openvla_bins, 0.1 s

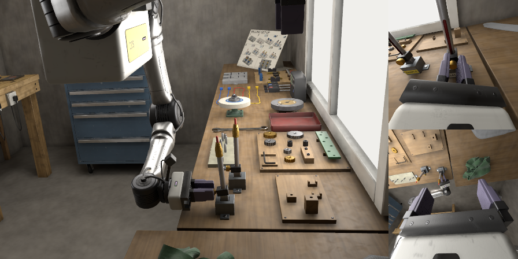R 181 -201 746, 7 94 33, -10 33 -94, 94. L 41 162 1030, 99 -3 -15, -9 65 -76, 17. Camera 555, -7 -94 -33

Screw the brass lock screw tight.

128 128 128 128 128 128 255 128 128 128 164 127 123 27
